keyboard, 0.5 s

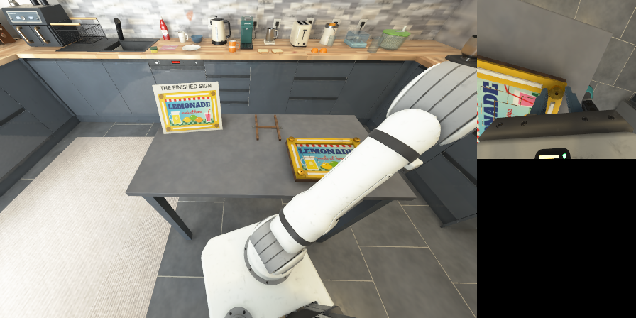R 586 539 379, 0 100 0, 35 0 -94, 34. Base. Head -18 50. Camera 595, 0 77 64, 100 0 0

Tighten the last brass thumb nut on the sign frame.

> q23 x34
